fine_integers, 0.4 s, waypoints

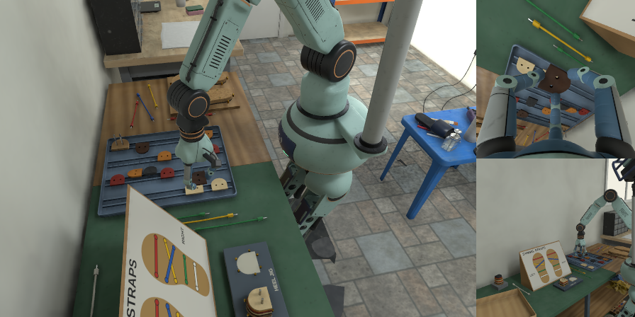R 416 176 142, 0 0 -100, 100 -3 0, 42, tips 0 -28 146, 26 15 146, -25 15 146. Base. Camera 460 800 797, -18 -70 -69, -97 24 0
41643,17594,14164,22498,21877,14,4169,0,-2762,14632,2571,1489,14604,-2535,1453,14590,0,0,0

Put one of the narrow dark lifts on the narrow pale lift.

37859,32511,14163,22712,21895,178,2672,0,-779,13801,179,101,13416,-181,72,13419,-9,1,0
